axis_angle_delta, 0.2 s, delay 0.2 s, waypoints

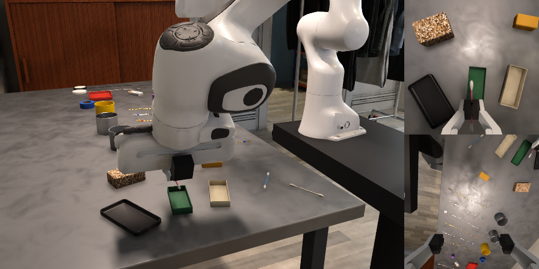R 504 -196 295, 1 3 -100, 95 31 2, 80. L 673 40 70, -2 -43 -90, -100 5 0, 1. Camera 825 639 367, -31 -89 -34, -94 33 -1

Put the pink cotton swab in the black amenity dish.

right position: 0.0 0.0 0.0; rotation: 0.31 0.95 -0.10 0.1
left position: 4.8 0.6 -0.3; rotation: -0.02 -0.06 1.00 8.0; gripper: 0.0
